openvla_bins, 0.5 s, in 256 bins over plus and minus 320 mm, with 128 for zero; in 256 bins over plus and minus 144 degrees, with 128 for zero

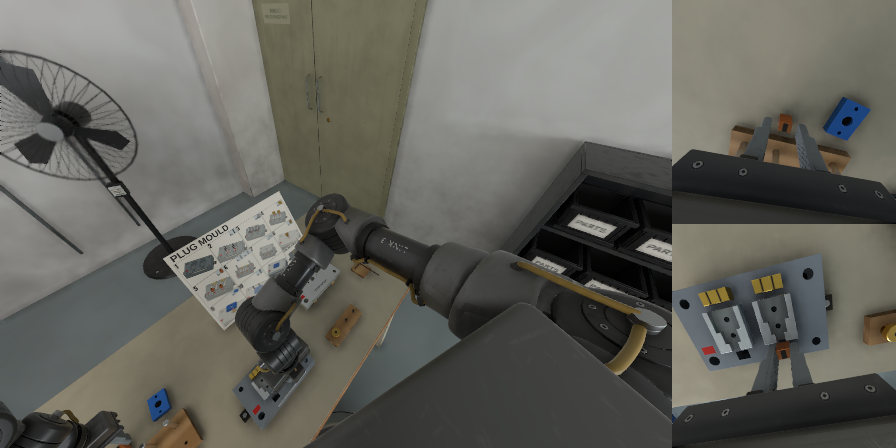R -117 400 601, 0 72 69, 62 -54 57, 17. L -508 518 513, 0 72 69, 59 -56 58, 34. Base. Camera 770, 0 -72 -69

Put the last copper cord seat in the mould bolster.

128 130 130 128 128 128 0 128 130 130 128 128 128 79 128 128 128
